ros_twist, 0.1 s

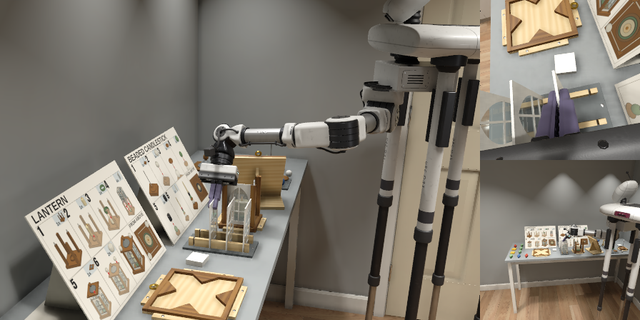R 819 225 134, 21 60 -77, 94 -34 0, 2. Base. Camera 923 1584 672, -13 -95 -28, -99 12 3

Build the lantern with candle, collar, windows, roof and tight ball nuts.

twist: {linear: {x: -0.003, y: -0.007, z: 0.163}, angular: {x: 0.00, y: 0.00, z: -0.08}}
gripper: {position: 0.000}
cmd_vel: {linear: {x: 0.000, y: 0.000}, angular: {z: 0.00}}
